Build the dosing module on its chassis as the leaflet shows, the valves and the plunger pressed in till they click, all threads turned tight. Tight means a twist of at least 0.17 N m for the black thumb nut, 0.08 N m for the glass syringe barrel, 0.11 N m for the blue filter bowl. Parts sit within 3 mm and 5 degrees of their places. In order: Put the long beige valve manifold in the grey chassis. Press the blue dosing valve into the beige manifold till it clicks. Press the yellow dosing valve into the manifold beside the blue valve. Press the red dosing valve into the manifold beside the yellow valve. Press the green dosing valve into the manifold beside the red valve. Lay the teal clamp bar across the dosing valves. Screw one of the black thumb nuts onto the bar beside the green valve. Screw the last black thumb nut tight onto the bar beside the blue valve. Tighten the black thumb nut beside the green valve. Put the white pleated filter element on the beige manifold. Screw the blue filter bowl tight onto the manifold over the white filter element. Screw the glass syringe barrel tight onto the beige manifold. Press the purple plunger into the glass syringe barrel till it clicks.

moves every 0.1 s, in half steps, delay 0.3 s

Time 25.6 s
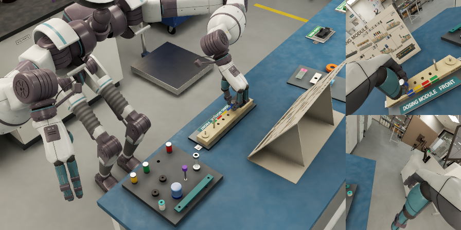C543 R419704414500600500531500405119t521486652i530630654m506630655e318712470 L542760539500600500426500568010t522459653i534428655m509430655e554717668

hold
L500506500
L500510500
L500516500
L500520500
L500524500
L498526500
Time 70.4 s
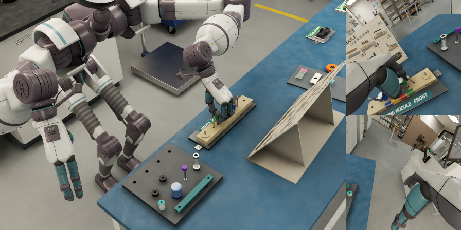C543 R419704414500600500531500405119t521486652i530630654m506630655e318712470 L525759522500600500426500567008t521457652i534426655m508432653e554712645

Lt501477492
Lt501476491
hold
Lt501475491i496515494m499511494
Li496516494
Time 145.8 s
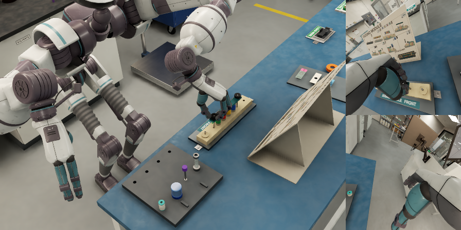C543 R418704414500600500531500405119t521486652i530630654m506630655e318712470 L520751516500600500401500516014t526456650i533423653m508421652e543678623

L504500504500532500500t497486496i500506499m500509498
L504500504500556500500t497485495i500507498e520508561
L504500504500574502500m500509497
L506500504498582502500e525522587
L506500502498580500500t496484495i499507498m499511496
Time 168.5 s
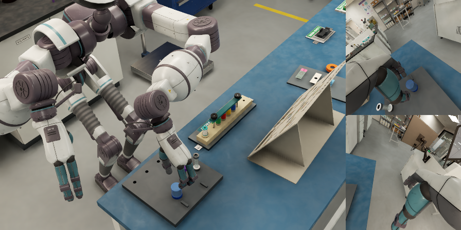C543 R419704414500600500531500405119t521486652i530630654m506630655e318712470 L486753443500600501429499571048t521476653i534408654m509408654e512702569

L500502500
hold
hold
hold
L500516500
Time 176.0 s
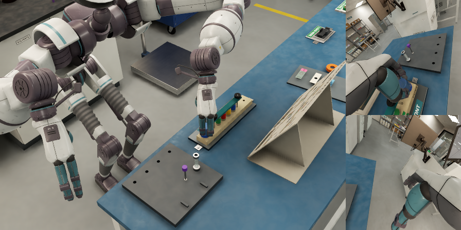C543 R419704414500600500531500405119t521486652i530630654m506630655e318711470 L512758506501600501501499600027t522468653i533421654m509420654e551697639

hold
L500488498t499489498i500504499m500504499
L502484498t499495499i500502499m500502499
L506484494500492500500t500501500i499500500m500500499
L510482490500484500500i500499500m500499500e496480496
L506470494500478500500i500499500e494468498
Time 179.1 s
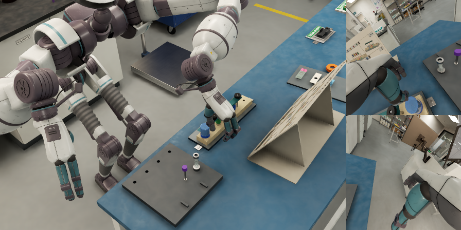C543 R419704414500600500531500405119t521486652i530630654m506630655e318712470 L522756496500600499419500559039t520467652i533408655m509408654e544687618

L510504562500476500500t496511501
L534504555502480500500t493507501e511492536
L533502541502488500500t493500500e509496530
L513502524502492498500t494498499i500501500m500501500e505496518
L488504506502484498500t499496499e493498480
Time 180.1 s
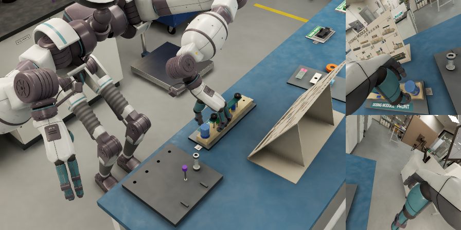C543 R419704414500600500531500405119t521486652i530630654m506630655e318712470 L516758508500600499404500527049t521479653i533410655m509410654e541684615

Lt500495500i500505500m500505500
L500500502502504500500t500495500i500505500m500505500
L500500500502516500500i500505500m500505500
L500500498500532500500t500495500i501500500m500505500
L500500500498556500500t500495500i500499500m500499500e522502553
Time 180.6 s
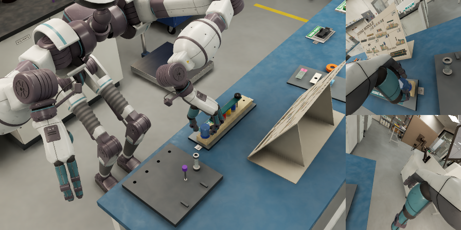C543 R419704414500600500531500405119t521486652i530630654m506630655e318712470 L512759506500600499401500514037t521473653i533417655m509417654e539684610

L500500502498574500500t500495500
L498498502498582500500t500497499i499503499m500503499e532510581
L500498500498578502500t500492498i499506499m500508498
L502498500498550502500t500486497i499510498m500511497
L500500500498520502500t500487497i499508498m500509497
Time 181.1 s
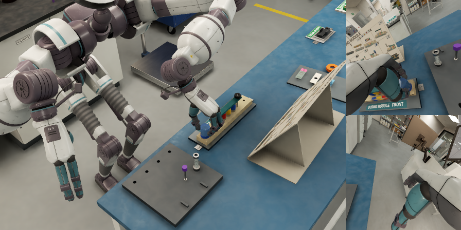C543 R419704414500600500531500405119t521486652i530630654m506630655e318712470 L512759506501600501416500555030t522468653i534417655m509417655e545686622

L498500500498504502500t498488497i500506498m500507497
Lt498487496i499507498m500507497
Lt498485496m500508497
L498498500500504500500t498484496i499508498m500509497
L498498500500528500500e505500522
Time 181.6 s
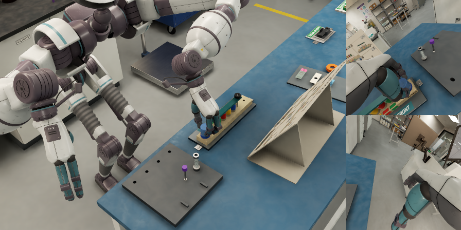C543 R419704414500600500531500405119t521486652i530630654m506630655e318712470 L513759506500600500436500577027t523467653i534420654m508420654e547688629

L498498500500552500500
L500498500498566502500
L500498500498564502500e513524538
L500498500498542502500
L498498500498518500500
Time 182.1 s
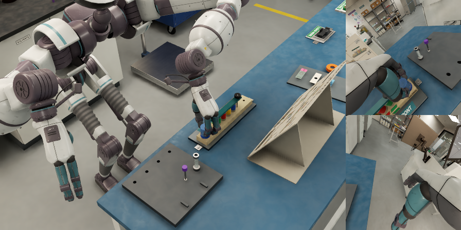C543 R419704414500600500531500405119t521486652i530630654m506630655e318712470 L512759506501600501456500590027t523467653i534419654m508420655e549690635

Lt493485496m500507497
hold
L498498500500500502500t494489497i499506498m501505498
L498498500500490502500t498496499i500502499m500502499
L498498500500480500500t500501500i500499500m500499500
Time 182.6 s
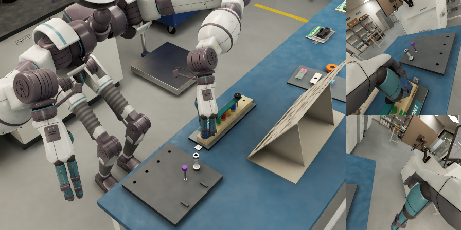C543 R419704414500600500531500405119t521486652i530630654m506630655e318712470 L513759506501600499479501598026t526467653i534419654m508422654e550692638

L498498500500484500500
Lt500501500i500499500m500499500
Li500499500
Lt501503500i500497500m500498500
Lt499507500i500493500m501491499
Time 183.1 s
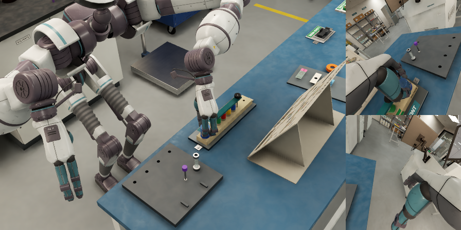C543 R419704414500600500531500405119t521486652i530630654m506630655e318712470 L513759506500600499470501595030t526469653i534417654m508419655e550692637

Lt497509500i500491500m501486499
Lt496506500m501489500
Lt497502500m501496500
L500494500t498494500i500504500m501504500
L500482500t499493500e494482496
L498464496502498500500i500505500m500505500
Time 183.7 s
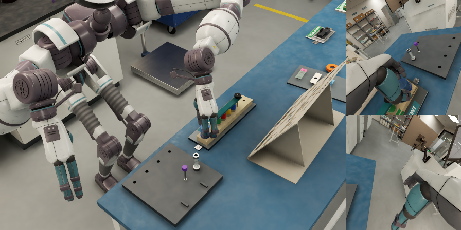C543 R419704414500600500531500405119t521486652i530630654m506630655e318712470 L512759506500600499470501595049t523477653i534408655m509407654e550692637

L496448490502496500500t499496500i500504500m500504500
L493438476500492500500m500504500
L489444456500484500500t500498500m500501500
L484454433500474498500t500501500e468458423
L477468415502468498500t500499500i500501500m499500500e459460401
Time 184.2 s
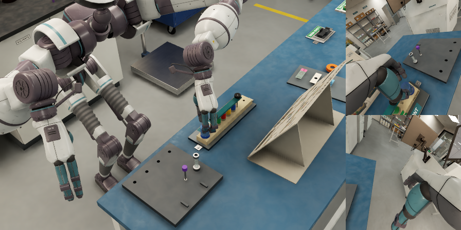C543 R419704414500600500531500405119t521486652i530630654m506630655e318712470 L511748503499600500466500594034t521469653i534415655m509414654e548686635

L473480405500464498500t501492498i499504499m499504499e451470388
L475494401500464500500t500499500i499500500m500502500e447482386
L477504407500466500500i500499500e445486394
L480514421500470498500
L484524439498476498500
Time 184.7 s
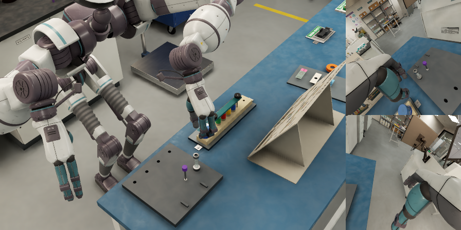C543 R418704414500600500531500405119t521486652i530630654m506630655e318712470 L506742483499600500442499582027t522465652i533418654m509416654e538678611

L491532464498486498500
L497530482498492498500
L500522494
L500512498500500500500
hold
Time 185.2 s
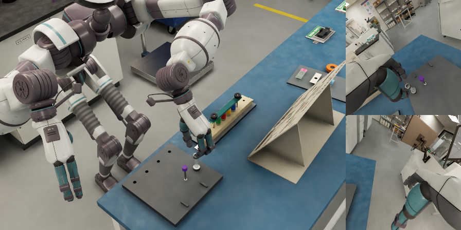C543 R419704414500600500531500405119t521486652i530630654m506630655e318712470 L503747469500600500429500570032t521468653i534416654m509416654e529680595

hold
hold
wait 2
L500510504
L498520504
L498524504
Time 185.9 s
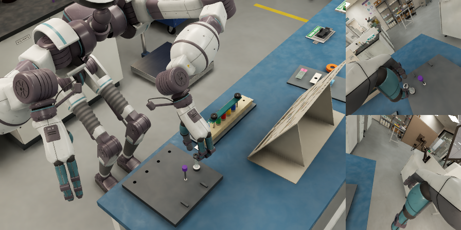C543 R419704414500600500531500405119t521486652i530630654m506630655e318712470 L503748469500600500429500570032t521468653i534416654m509416654e529681594

L500518500t500498500i500501500m500501500
L500514500t500495500i500504500m500504500e498498498
L500510500e498498498
Lt500496500i500504500m500504500
Lt500496500i500504500m500504500
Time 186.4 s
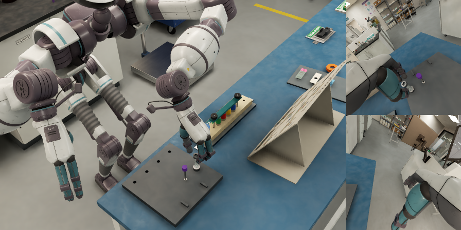C543 R419704414500600500531500405119t521486652i530630654m506630655e318712470 L503753470500600500429500570029t521466653i534417654m509417654e530683594

Lt500496500i500504500m500504500
Lt500496500i500504500m500504500
Lt500496500i500505500m500504500
Lt500496500m500504500
Lt500501500i500505500m500499500
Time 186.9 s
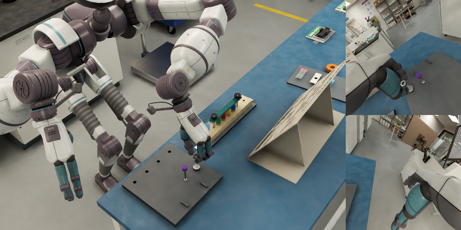C543 R419704414500600500531500405119t521486652i530630654m506630655e318712470 L503754470500600500429500570016t522460653i534423654m509423654e530683594

Lt500497499i500501500m500501500
Lt500492498i499502499m500503499
Lt501490497m500504498
L500500500t501492498i499503499
L500490500
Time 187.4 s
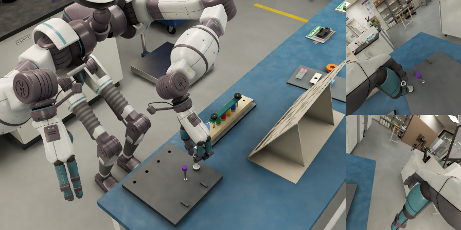C543 R419704414500600500531500405119t521486652i530630654m506630655e318712470 L503754470500600500429500570013t521458653i534426655m509425655e530683594

L500476502
L504458506500498500500i499504498
L508446512500496500500t501493498
L519436529500490500500t501491498i499505499m499504499e503462528
L529434547500484500500t501490497i499505499m499505499e507452542
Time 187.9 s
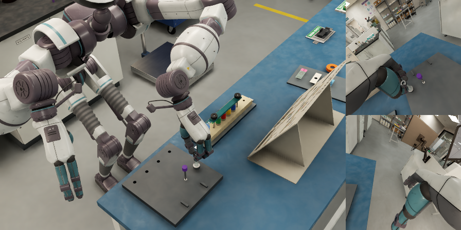C543 R419704414500600500531500405119t521486652i530630654m506630655e318712470 L503750470500600500429500570012t522458653i534426655m509425654e530681595

L542438565500476500500
L548448579502472500500t501489497i499507498m500506498
L553462586502470500500e522472567
L555472588502470500500e520474567
L555478590502468500500e520478571
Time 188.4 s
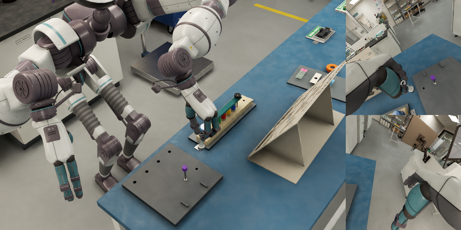C543 R419704414500600500531500405119t521486652i530630654m506630655e318712470 L511734483500600499418500558011t522457653i533425655m508425655e533672606

L555482592502468500500e518484567
L557486592502468498500e518488567
L557490592504468498500e516488567
L557494592504468500500e516492569
L557496592502468500500e516498569
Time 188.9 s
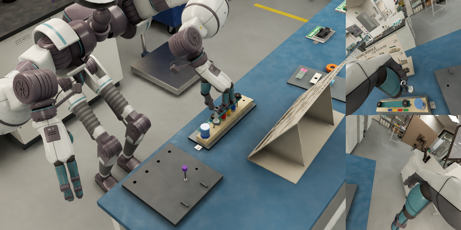C543 R419704414500600500531500405119t521486652i530630654m506630655e318712470 L527728508500600499405501530011t522457653i534426655m509426655e538667625

L559498592502468500500e514500568
L557500592502468500500e512502566
L557502592502468500500e512506566
L557504590502468500500e510508562
L553510586502468500500e508508560
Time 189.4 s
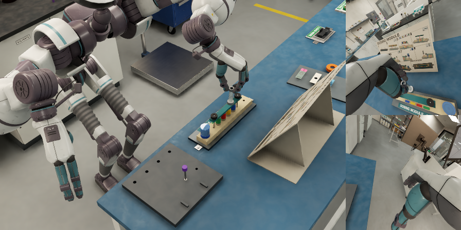C543 R419704414500600500531500405119t521486652i530630654m506630655e318712470 L540727530500600499400500506011t522457653i534426655m509426655e542666643

L548516577504472500500
L538524559502478500500
L527534543502486500500
L515550522502492498500
L506560508e508520498
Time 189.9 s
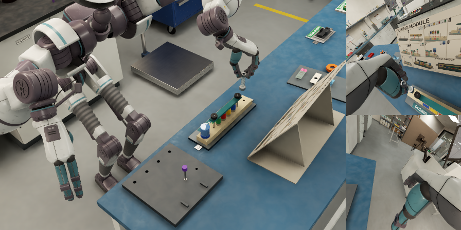C543 R419704414500600500531500405119t521486652i530630654m506630655e318712470 L552730550500600499402499481011t522457653i534426655m509426655e545670658

L500558500e506516492
L500546500
L500530500
L500516500
hold
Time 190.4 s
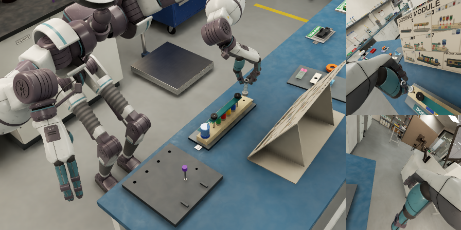C543 R419704414500600500531500405119t521486652i530630654m506630655e318712470 L554743553500600500403500477011t522457653i534426655m509426655e547675659

hold
hold
L500500500
hold
hold
L498504502t500490497
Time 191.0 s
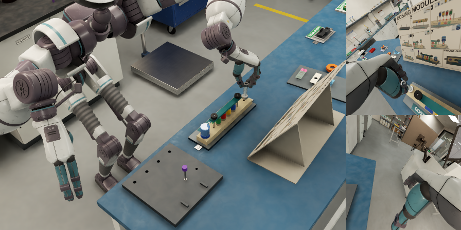C543 R419704414500600500531500405119t521486652i530630654m506630655e318712470 L554746553501600500403500477011t522457653i534426655m509426655e548676659

L496510504
L496512504
L500510502
L500508500
L498508500
hold
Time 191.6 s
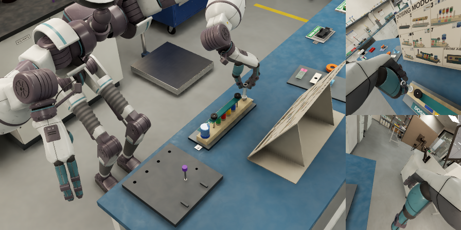C543 R419704414500600500531500405119t521486652i530630654m506630655e318712470 L554748553501600500403500477011t521457653i534426655m509426655e548677659

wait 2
L500502500
L498502500500506500500
L500502500500538502500e501504542
L500502500500574502500
L500502502498594500500e509556606
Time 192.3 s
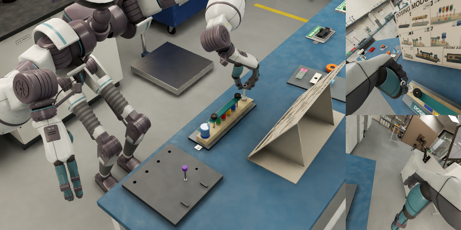C543 R419704414500600500531500405119t521486652i530630654m506630655e318712470 L553749553501600500402501481011t521458653i534427655m509426654e548678659

L502502504496598500500
L502502502496600502500
L502500502498598502500e491544592
L502500502498592500500
L502500500496586502500e490526558
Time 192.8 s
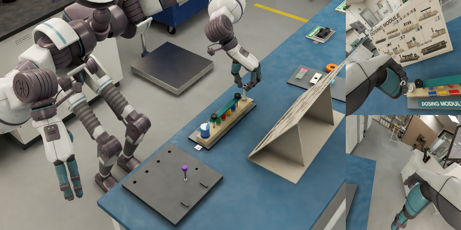C543 R419704414500600500531500405119t521486652i530630654m506630655e318712470 L553749554500600501419500559011t521458653i534427655m509426654e549688682

L502496500496564502500
L502490500496532502500
L500488498
hold
hold
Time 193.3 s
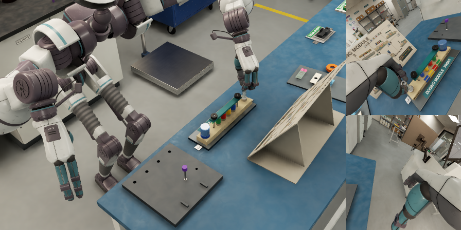C543 R419704414500600500531500405119t521486652i530630654m506630655e318712470 L554749554500600500461500592011t521458653i534427655m509427654e547694693

L500492500m500504498
L502498496t501494499i500503499m500502499
L506502494500498500500t500501500i499500500m500499500
L522502491500494500500i500499500
L536502487500490500500i500498500
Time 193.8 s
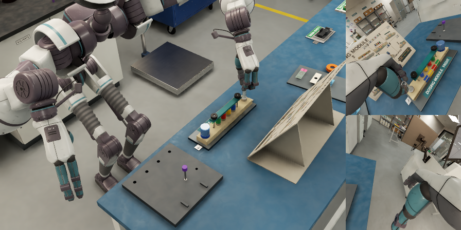C543 R419704414500600500531500405119t521486652i530630654m506630655e318712470 L554749554500600500461500592012t521459653i534427655m509427654e547694693

L541504475502488500500t499497499i500498500m500498500
L529504463502486500500t500495499i500497500m500498500e509488460
L509504456500486500500t502499498i500494500m500494500e507480456
L489502462500486500500t503504499i500491500m500491500e507486460
L475502477500486498500t503507499e505492472
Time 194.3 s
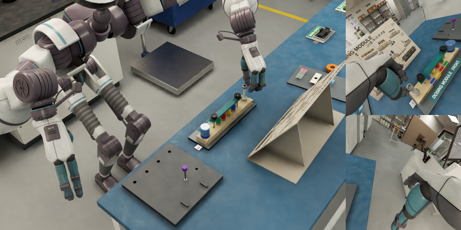C543 R419704414500600500531500405119t521486652i530630654m506630655e318712470 L561749549500600500453500588019t519464654i533425655m509425654e549693688

L470502495500486498500t502507500e500490486
L474506515500486500500t501506500
L481504527500486500500t500508501
L495504538502486500500t499509502
L509504538502488500500t496509502
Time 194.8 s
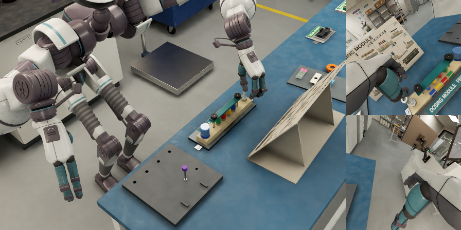C543 R419705414500600500531500405119t521486652i530630654m506630655e318712470 L556749545500600499442501582028t525464651i533416655m509416654e550690682

L525504531502488500500t494507501
L537504517500486500500t492502500
L538506499500486500500t493498500
L531504483502486500500t495494499e505492476
L515504470502488500500t499492499e505484462
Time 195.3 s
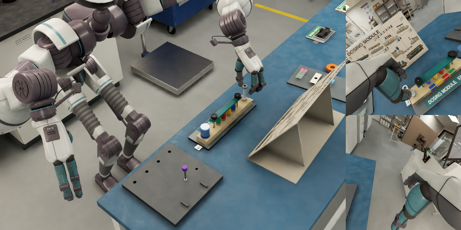C543 R419704414500600500531500405119t521486652i530630654m506630655e318712470 L559749552500600499434501575041t523477654i533416655m509416654e549692688

L499502468502488500500t502491499
L483504475500486500500t506491500
L472500485500486500500t508495501
L466500501500486500500t511499502
L467502517502484500500t508505502
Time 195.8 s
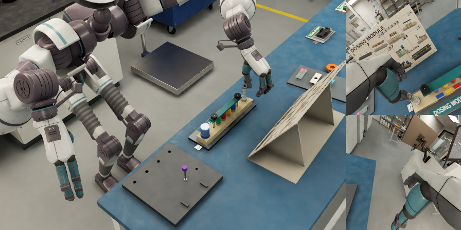C543 R419704414500600500531500405119t521486652i530630654m506630655e318712470 L562749546500600500426500567030t512466652i533416655m509416654e550689680

L483506533502484500500t504508502
L499504540500486500500t501510501
L517504537500488500500t498509501e495500528
L531504527502486500500t493507500e496494514
L540504509502486500500t491501500
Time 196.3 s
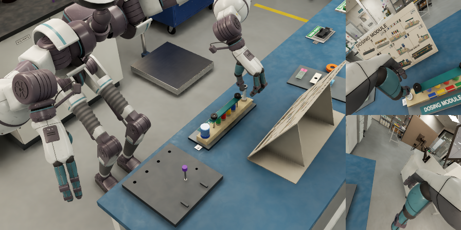C543 R418704414500600500531500405119t521486652i530630654m506630655e318712470 L556749551500600499418501557032t530468654i533416655m509416654e549689681

L538504493502486500500t491494499
L527504477500488500500t494489498
L511504468500488500500t500486498
L493502468500486500500t505487499
L477502475502486498500t508492500
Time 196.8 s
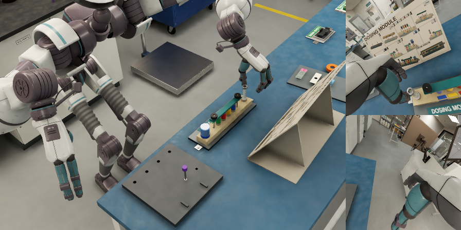C543 R419704414500600500531500405119t521486652i530630654m506630655e318712470 L563749552500600500412500548042t514478654i533416655m509416654e549688681

L466500491500486498500t511497501
L466502509500486500500t508503501
L477502527500484500500t504506501e498494506
L491502538502486500500t500507501e496492514
L507502538502486500500t497508502e495494520
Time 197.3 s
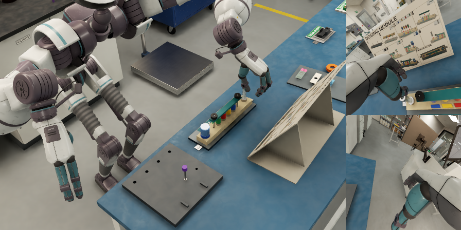C543 R418705414500600500531500405119t521486652i530630654m506630655e318712470 L559749547500600499408500538024t524460652i533416655m509416654e550687673

L523504535502486500500t492507501
L539504523502486500500t490502500
L552504508500488500500t489494499
L551504484500488500500t493488499
L537504465500486500500t499487499
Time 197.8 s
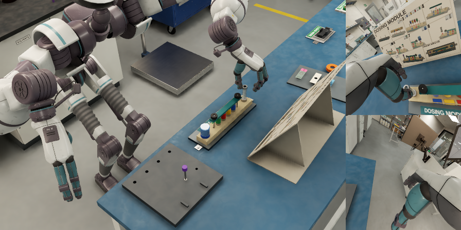C543 R418704414500600500531500405119t521486652i530630654m506630655e318712470 L561749555500600500403500525044t521480654i533416655m509416654e549686677

L507502456502486500500t502494499e504488440
L479500461502486500500t503499500e502484446
L461498481500488498500t503501500e499486460
L454500503500488498500e499490482
L461500527500488500500t501501500e498494506
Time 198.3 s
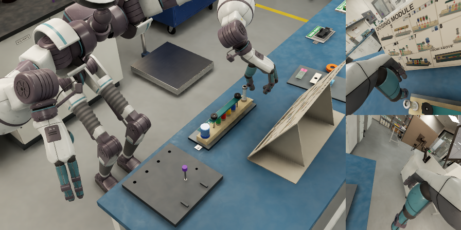C543 R419704414500600500531500405119t521486652i530630654m506630655e318712470 L564750547500600500401500514031t520467653i533416655m509416654e550685667

L473500543500486500500e497496524
L496500552500486500500e497500536
L518500553502488500500t494501500
L539502541502488502500t490498499
L553502522502488502500t491491498
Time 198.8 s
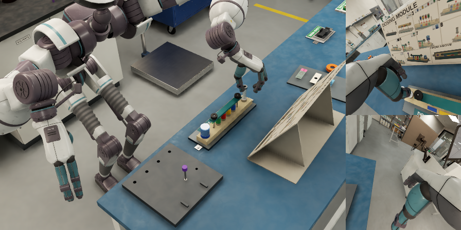C543 R418705414500600500531500405119t521486652i530630654m506630655e318712470 L557750553501600499400501503035t529471654i533416655m509416654e550683668

L550502490502486502500t497490498
L535502465502486500500t500496500
L509500454500488498500t503500500e502490446
L487498458500488498500e500488444
L467498473500486498500e498486450
